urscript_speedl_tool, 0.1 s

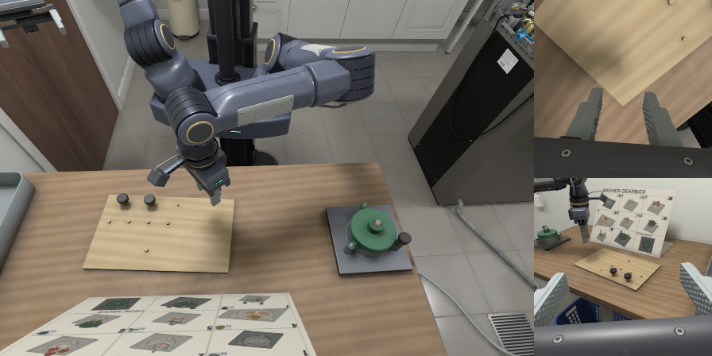R -522 411 669, 58 12 -81, -81 -4 -59, 110. L -100 561 345, 1 100 0, -66 0 75, 40. Base. Camera 1543, 4 82 57, 100 -5 0

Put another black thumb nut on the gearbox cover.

speedl(in_tool([-0.002, 0.005, -0.001, 0.00, 0.00, 0.00]), a=5) # right
rq_move(0) # right
speedl(in_tool([0.129, 0.200, 0.009, -0.01, 0.04, -0.69]), a=5) # left
rq_move(163) # left
set_base([0.000, 0.000, 0.00])
